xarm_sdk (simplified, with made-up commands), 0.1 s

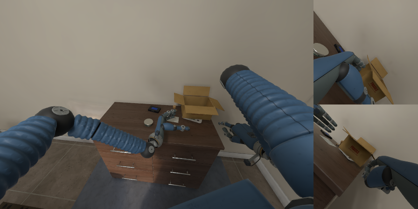R 459 -668 14, 49 -21 -85, 85 -12 52, 0, tips 56 124 152, 50 176 193, 9 65 103, -18 60 95. L 609 -331 127, 8 -100 -4, -100 -8 -1, 154, tips 26 17 196, 37 -167 198, 7 -168 199, -22 -168 194. Camera 104 -28 633, 80 -22 -55, -26 -97 0
right.set_servo_cartesian([458.6, -667.9, 14.2, 148.6, 6.7, 77.9])
right.set_gripper_position(0)
right.move_thumb(55.9, 123.6, 151.6)
right.move_index(50.0, 175.5, 193.5)
right.move_middle(9.4, 64.6, 103.0)
right.move_ring(-18.2, 60.5, 94.7)
left.set_servo_cartesian([609.4, -331.5, 126.6, -168.7, -87.7, -96.5])
left.set_gripper_position(850)
left.move_thumb(26.4, 17.5, 196.3)
left.move_index(37.5, -166.9, 198.0)
left.move_middle(6.6, -168.1, 199.4)
left.move_ring(-22.0, -168.2, 193.7)

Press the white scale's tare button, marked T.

right.set_servo_cartesian([505.4, -620.6, 10.7, 148.7, 6.8, 77.9])
right.move_thumb(56.4, 124.0, 152.2)
right.move_index(50.1, 176.2, 193.2)
right.move_middle(9.4, 64.2, 103.3)
right.move_ring(-18.2, 60.6, 94.8)
left.set_servo_cartesian([609.5, -331.2, 126.4, -168.8, -87.6, -96.4])
left.move_thumb(26.4, 17.9, 195.9)
left.move_index(37.4, -166.8, 198.0)
left.move_middle(6.6, -168.3, 199.3)
left.move_ring(-22.0, -168.5, 193.6)
